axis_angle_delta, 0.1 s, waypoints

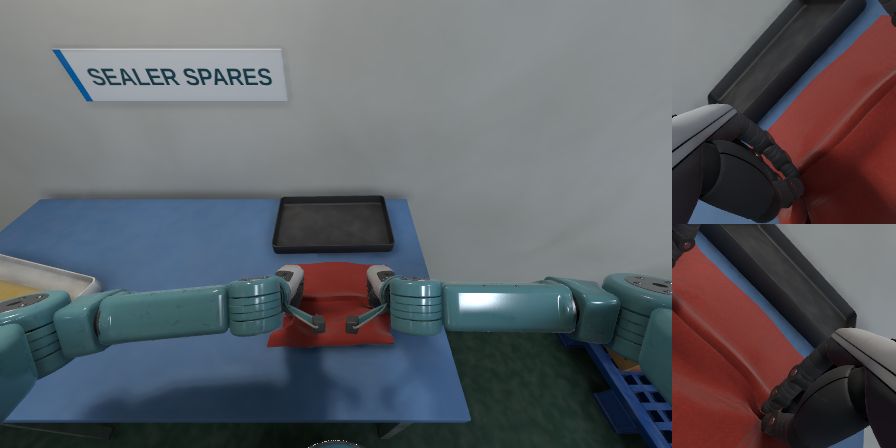R 424 -84 826, 1 0 -100, 100 8 1, 0, tips 15 36 123, 22 46 124, 5 44 124. L 423 88 827, 1 0 -100, -100 6 -1, 0, tips 18 -45 121, 20 -59 124, 4 -43 123. Base. Head 0 46. Camera 155 0 1346, 70 0 -72, 0 -100 0

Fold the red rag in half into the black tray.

right position: 0.0 0.0 1.1; rotation: -0.19 0.34 0.92 0.5; thumb: 0.4 2.8 -1.3; index: -0.4 -1.9 -1.1; middle: 0.1 -0.8 -0.5
left position: 0.0 0.0 1.1; rotation: -0.08 0.74 -0.67 0.1; thumb: 0.2 -2.1 -1.1; index: 0.0 1.5 -0.6; middle: 0.1 0.6 -0.4
base: 0.0 -0.1 0.0
head: 0.9 0.2
